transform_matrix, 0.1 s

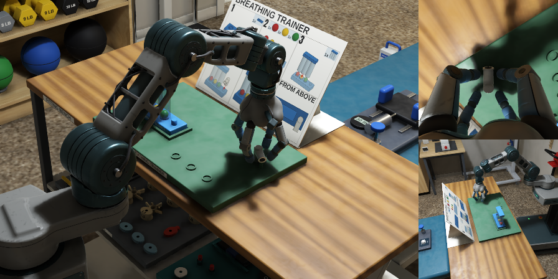R 685 70 55, 0 0 -100, -39 92 0, 52, tips 0 -35 157, 37 0 158, 0 36 158, -36 0 158. Camera -203 -1054 1035, 46 69 -56, 84 -54 2
matrix: -0.920 -0.391 -0.002 0.685 -0.391 0.920 -0.002 0.070 0.003 -0.001 -1.000 0.055; gripper: 0.052; thumb: 0.000 -0.035 0.157; index: 0.037 0.000 0.158; middle: 0.000 0.036 0.158; ring: -0.036 0.000 0.158

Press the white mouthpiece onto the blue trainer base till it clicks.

matrix: -0.921 -0.391 0.001 0.685 -0.391 0.921 -0.001 0.070 0.000 -0.001 -1.000 0.046; gripper: 0.044; thumb: 0.000 -0.030 0.156; index: 0.029 0.000 0.155; middle: 0.000 0.028 0.155; ring: -0.027 0.000 0.155
